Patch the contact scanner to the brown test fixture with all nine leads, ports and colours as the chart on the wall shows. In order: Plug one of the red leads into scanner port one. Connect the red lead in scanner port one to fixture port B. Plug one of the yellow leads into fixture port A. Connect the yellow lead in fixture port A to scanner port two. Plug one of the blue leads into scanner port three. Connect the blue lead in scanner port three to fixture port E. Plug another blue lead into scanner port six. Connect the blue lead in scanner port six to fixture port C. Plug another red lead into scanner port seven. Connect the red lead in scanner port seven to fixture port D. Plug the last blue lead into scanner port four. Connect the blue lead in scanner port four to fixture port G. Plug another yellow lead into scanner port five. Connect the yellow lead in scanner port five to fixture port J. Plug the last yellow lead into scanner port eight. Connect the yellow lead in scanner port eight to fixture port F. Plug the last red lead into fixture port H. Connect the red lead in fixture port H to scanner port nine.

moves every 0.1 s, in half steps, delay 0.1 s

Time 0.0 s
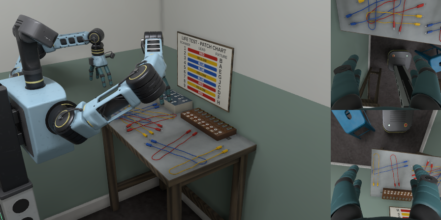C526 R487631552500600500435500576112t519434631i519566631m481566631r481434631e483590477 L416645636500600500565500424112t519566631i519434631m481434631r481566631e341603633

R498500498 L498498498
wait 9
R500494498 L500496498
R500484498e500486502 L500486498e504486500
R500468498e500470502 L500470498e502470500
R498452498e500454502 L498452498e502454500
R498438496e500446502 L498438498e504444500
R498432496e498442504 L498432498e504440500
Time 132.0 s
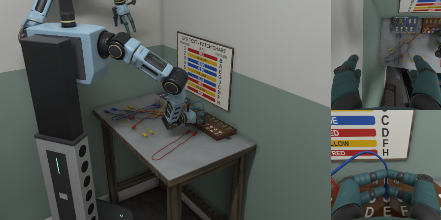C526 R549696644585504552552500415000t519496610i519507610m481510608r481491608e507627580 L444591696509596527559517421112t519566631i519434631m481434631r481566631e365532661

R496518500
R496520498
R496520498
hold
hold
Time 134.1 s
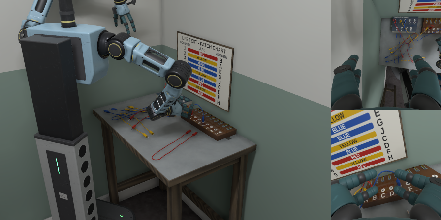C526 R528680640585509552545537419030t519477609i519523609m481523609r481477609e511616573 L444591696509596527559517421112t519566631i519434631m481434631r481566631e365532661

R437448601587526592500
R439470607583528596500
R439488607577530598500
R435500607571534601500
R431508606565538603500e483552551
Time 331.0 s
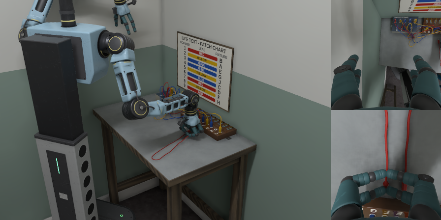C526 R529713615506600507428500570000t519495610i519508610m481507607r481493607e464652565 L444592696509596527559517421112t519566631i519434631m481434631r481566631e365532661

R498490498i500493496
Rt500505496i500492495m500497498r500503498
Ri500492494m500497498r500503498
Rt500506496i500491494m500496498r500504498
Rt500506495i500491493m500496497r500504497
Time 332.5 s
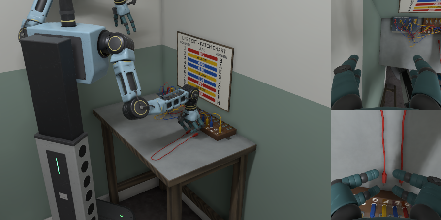C526 R529707615506600507428500570025t519480609i519521609m481521609r481479609e465651564 L444592696509596527559517421112t519566631i519434631m481434631r481566631e365531661

hold
R498496500
hold
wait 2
R498524498500504500500t500505500i500495500m500495500r500505500
R500546496498508500500
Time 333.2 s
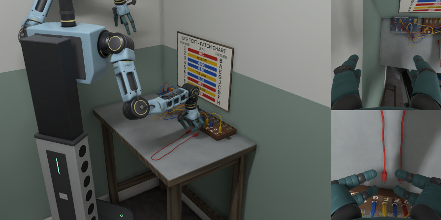C526 R529706615506600507428500570031t519477609i519523609m481523609r481477609e465651564 L444592696509596527559517421112t519566631i519434631m481434631r481566631e365531661

R500562494498510500500t500505500i500495500m500495500r500505500
R500560494498508500500t500505500i500495500m500495500r500505500
R498546496t500505500i500495500m500495500r500505500
R498530496t500505500i500495500m500495500r500505500
R498516498t500505500i500495500m500495500r500505500
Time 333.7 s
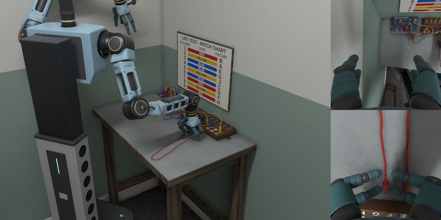C526 R530716614505600505432500573016t519484609i519516609m481516609r481484609e465652566 L444592696509596527559517421112t519566631i519434631m481434631r481566631e365531661

Rt500505500i500495500m500495500r500505500e494504508
Rt500505500i500495500m500495500r500505500
Rt500504501i500496501m500499500r500500499
Rt500504501i500496501m500501500
Rt500505500i500496500r500500499
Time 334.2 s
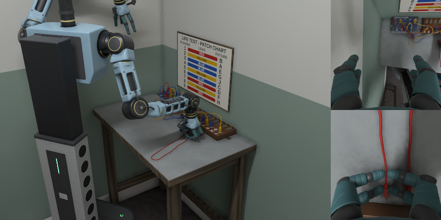C526 R530718614506600505432500573001t519492609i519509609m481511610r481489610e464653567 L444591696509596527559517421112t519566631i519434631m481434631r481566631e365531661

Rt500505500i500495500
Rt500505500
Rt500502498i500496497m500495497r500504498
Rt500503497i500495496m500494496r500505497
Rm500494497
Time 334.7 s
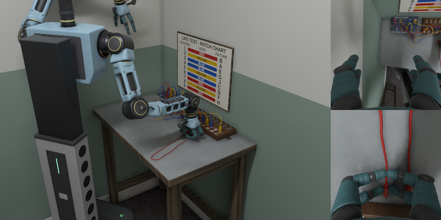C526 R530718614506600505432500573000t519495610i519508610m481512609r481489609e465653568 L444592696509596527559517421112t519566631i519434631m481434631r481566631e365532662

R498502498i500495497r500504498
R498492498
R498482498
R498464498
R496452498
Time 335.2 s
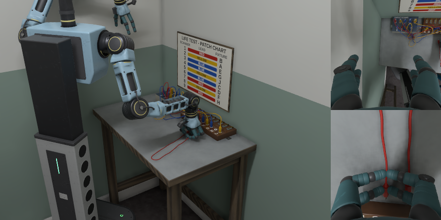C526 R530717614506600505432500573000t519494609i519508609m481510609r481490608e464653567 L444592696509596527559517421112t519566631i519434631m481434631r481566631e365532661

R496460498
hold
R498490500
hold
hold
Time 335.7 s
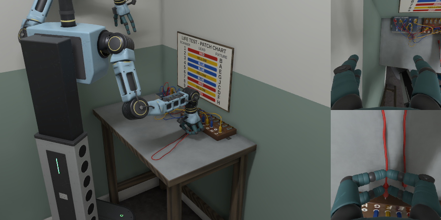C526 R530711614506600505432500573000t519494609i519508609m481510609r481490608e465652566 L444591696509596527559517421112t519566631i519434631m481434631r481566631e365531661

hold
hold
R498488498502500496500
R500476498501500488500
R504454498500500468500
R506434496499498450500
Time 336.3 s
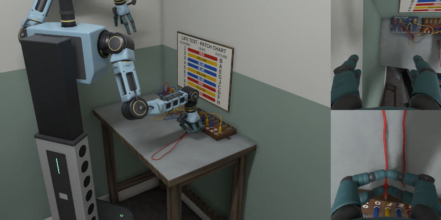C526 R530709614509599506432502573000t519494609i519508609m481510609r481490608e464652565 L444592696509596527559517421112t519566631i519434631m481434631r481566631e365531661

R507426490489488434500
R509426486476478425500e447480451
R513434483458464426500e470474453
R517442483444454431500e492472454
R521446483431446437500e518466455
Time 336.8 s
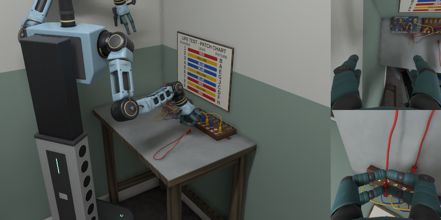C526 R533695611551586497433542561000t519494609i519508609m481510609r481490609e455649556 L444591696509596527559517421112t519566631i519434631m481434631r481566631e365532661

R521450483421442442500
R523452485415442446500
R521454487411442448500
R523456489409444449500
R526460493407444451500
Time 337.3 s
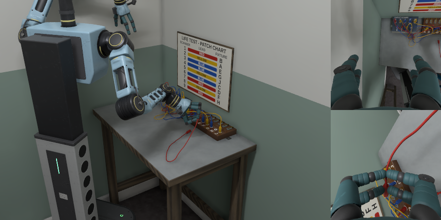C526 R539685608583553485446584498000t519494609i519508609m481510609r481490609e461641548 L444592696509596527559517421112t519566631i519434631m481434631r481566631e365531662

R528468497405444451500
R528478501405444453500
R526488507405444453500
R525496511406444455500
R525504519408444455500
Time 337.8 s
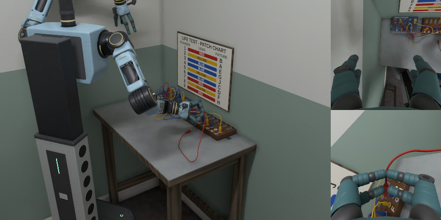C526 R545679608599515500489571430000t519495609i519508609m481510609r481490609e475632544 L444592696509596527559517421112t519566631i519434631m481434631r481566631e365531662

R525514523410442455500
R536532532416438456500
R546548538424438462500
R560560545439446477500
R568562547454458492500
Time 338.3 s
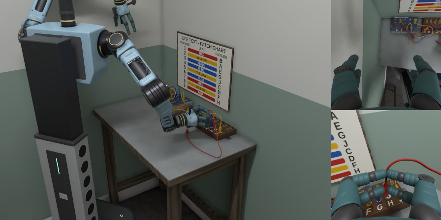C526 R553684615592495538538515409000t519495609i519508609m481510609r481490609e488627548 L444591696509596527559517421112t519566631i519434631m481434631r481566631e365531661

R560548539470472504500
R543530526482484507500
R523514515
R508504506
hold
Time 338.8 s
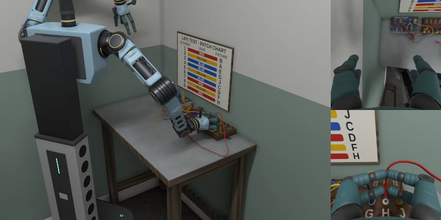C526 R562693622585502553553499415000t519495609i519508609m481510609r481490609e494628556 L444592696509596527559517421112t519566631i519434631m481434631r481566631e365531661

hold
hold
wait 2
R496498502
hold
hold
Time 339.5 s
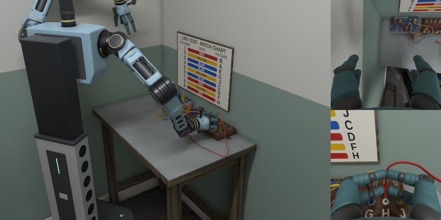C526 R563693622585503553553500415000t519495609i519508609m481510609r481490609e494628556 L444592696509596527559517421112t519566631i519434631m481434631r481566631e365531662

hold
hold
R502502498496500506500
R502506498493500510500
R502510498493500510500
R500512500
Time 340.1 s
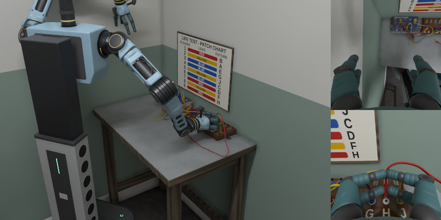C526 R563693623585506553553500415000t519495609i519508609m481510609r481490609e495627556 L444592696509596527559517421112t519566631i519434631m481434631r481566631e365531662

R498512500496500506500
R498510500494500508500
R500506500493500512500
R500504500491500512500
R500502500495500510500
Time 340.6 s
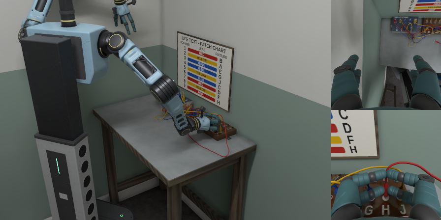C526 R563696623584513552553499415000t519495609i519508609m481510609r481490609e496626555 L444591696509596527559517421112t519566631i519434631m481434631r481566631e365531662

hold
hold
hold
R500500500494500506500
R502500500491500512500
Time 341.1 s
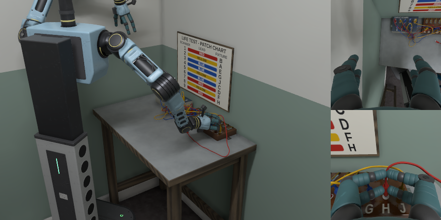C526 R563697623583519552553500415000t519495609i519508609m481510609r481490609e497624555 L444592696509596527559517421112t519566631i519434631m481434631r481566631e365531662

R502500500489500519500
R500500500489500519500i500495497
R498500500491500514500t500504498i500494497m500495497r500505497
Rt500504497i500493496m500495496r500506496
Rm500494496
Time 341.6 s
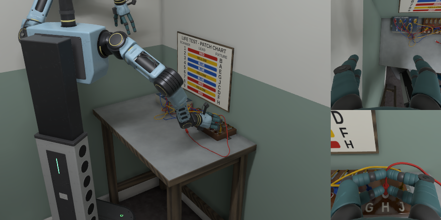C526 R564697623581531550553499415000t519495609i519508609m481510609r481490609e500618555 L444592696509596527559517421112t519566631i519434631m481434631r481566631e365531662

Rt500505496i500492495m500493495r500507495
Ri500492494
Rt500506496i500491494m500492495r500508495
Rm500492494r500509494
Rt500506495i500490493m500491493r500509493
Rt500507495m500490493r500510493
Rt500507494i500489492m500490492r500510492
Rm500489492r500511492
Rt500508494i500488491m500489491r500512491
R498502500i500488490m500488490
R500506500t500508493i500487490r500513490
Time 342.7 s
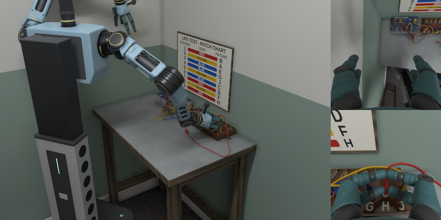C526 R564697623580533550553499415000t519495609i519507609m481510609r481490609e501617555 L444591696509596527559517421112t519566631i519434631m481434631r481566631e365531662

R498510498i500487489m500487489
R498514498t500509492i500486489r500514489
R498514498i500486488m500486488r500514488
R498516498t500510492
R498520498i500485487m500485487r500515487
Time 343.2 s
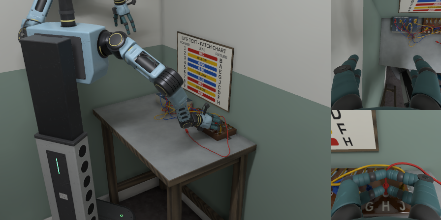C526 R564699623580532550553499415000t519495609i519507609m481510609r481490609e500619555 L443591696509596527559517421112t519566631i519434631m481434631r481566631e365531662

R500522498t500510491
R500522498i500484486m500484486r500516486
R500516500t500511490i500484485
Ri500483485m500483485r500517485
hold
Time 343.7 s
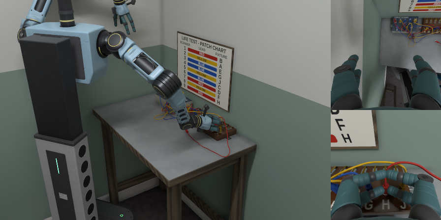C526 R564700623581532550553499415000t519495609i519506608m481510608r481490609e499621556 L443591696509596527559517421112t519566631i519434631m481434631r481566631e365531662

R502502500
hold
hold
hold
R500502500
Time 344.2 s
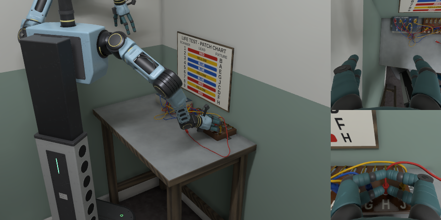C526 R564700623580533550553499415000t519495609i519506608m481510609r481490609e499620556 L444591696509596527559517421112t519566631i519434631m481434631r481566631e365532662

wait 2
R494502498t500507493i500488489m500487489r500513489
R484500495500500496500t500495498i500501496m500499496r500501496
R461494490500502494500t500484500i500514500m500511500r500490500
R433486481499504490500i500517502m500514501r500487501
R411456477505518484500t500486501i500516502r500487502
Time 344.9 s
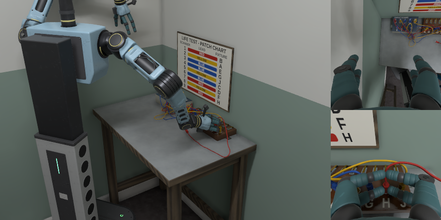C526 R562701623581532550553498415003t519490607i519509607m481511607r481489607e499620555 L444592696509596527559517421112t519566631i519434631m481434631r481566631e365531662

R397428473515534481500t500493501i500508501m500507501
R407400477529554486500t500497500r500497500
R429384482544568494500r500499500
R459384484554578507500
R479392487561580519500
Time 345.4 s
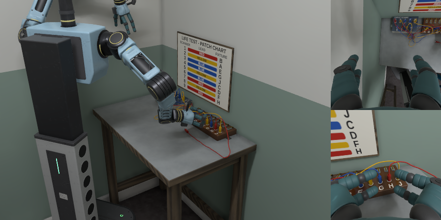C526 R545687618593521531531506405030t519477609i519523609m481523609r481477609e492620547 L444591696509596527559517421112t519566631i519434631m481434631r481566631e365531662

R490416493568576535500
R492440500570568544500
R487476515569556557500
R481508525565544565500
R471536529560536569500e459554524
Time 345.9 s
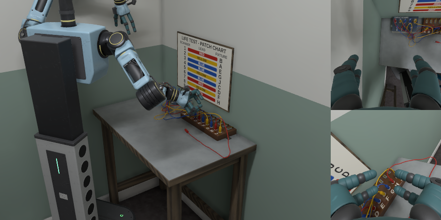C526 R542672616592539496476547415030t519477609i519523609m481523609r481477609e482629546 L444591696509596527559517421112t519566631i519434631m481434631r481566631e365531661

R463552526554532573500e459550524
R455564518548532576500
R449570513542532578500
R450576509536534580500
R452580504530536583500
